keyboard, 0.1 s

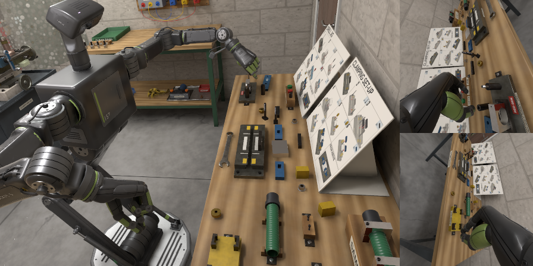R -182 502 441, 27 91 -30, 69 4 73, 0, tips 14 37 123, 19 48 125, 6 44 68, -10 41 60, -22 40 55. L 178 585 1350, 47 87 17, -33 0 94, 19, tips 15 -23 124, 15 -71 125, 6 -43 74, -10 -40 66, -21 -40 60. Base. Camera 703, -6 54 84, 99 12 0

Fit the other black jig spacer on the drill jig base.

R> d3 w2 L> d3 f3 w2 B 8 12 0.0
